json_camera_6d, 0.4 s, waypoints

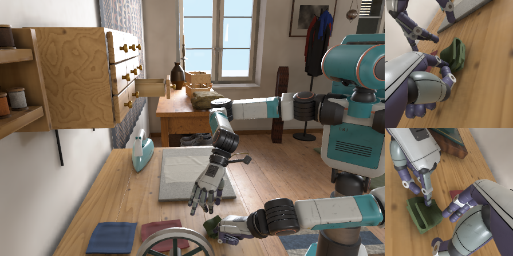R 65 255 844, 0 95 31, -56 25 -79, 37, tips 16 15 122, 21 66 123, 4 68 123, -14 120 112, -32 109 94. L 107 346 759, -20 91 35, 72 38 -57, 0, tips 33 -78 94, 29 -110 116, 5 -29 74, -8 -26 69, -19 -28 64. Camera 570, 0 -95 -31
{"right": {"position": [0.065, 0.255, 0.844], "rotation": [0.826, 0.173, -0.536, -0.563, 0.253, -0.786], "gripper": 0.037, "thumb": [0.016, 0.015, 0.122], "index": [0.021, 0.066, 0.123], "middle": [0.004, 0.068, 0.123], "ring": [-0.014, 0.120, 0.112], "little": [-0.032, 0.109, 0.094]}, "left": {"position": [0.107, 0.346, 0.759], "rotation": [0.659, -0.138, 0.739, 0.724, 0.383, -0.574], "gripper": 0.000, "thumb": [0.033, -0.078, 0.094], "index": [0.029, -0.110, 0.116], "middle": [0.005, -0.029, 0.074], "ring": [-0.008, -0.026, 0.069], "little": [-0.019, -0.028, 0.064]}}

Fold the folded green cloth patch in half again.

{"right": {"position": [0.065, 0.256, 0.845], "rotation": [0.826, 0.172, -0.536, -0.563, 0.253, -0.786], "gripper": 0.037, "thumb": [0.016, 0.015, 0.122], "index": [0.021, 0.067, 0.123], "middle": [0.004, 0.068, 0.123], "ring": [-0.014, 0.120, 0.112], "little": [-0.032, 0.109, 0.094]}, "left": {"position": [0.108, 0.339, 0.755], "rotation": [0.661, -0.137, 0.738, 0.725, 0.373, -0.580], "gripper": 0.000, "thumb": [0.033, -0.078, 0.095], "index": [0.030, -0.106, 0.118], "middle": [0.005, -0.029, 0.074], "ring": [-0.009, -0.026, 0.069], "little": [-0.019, -0.029, 0.065]}}
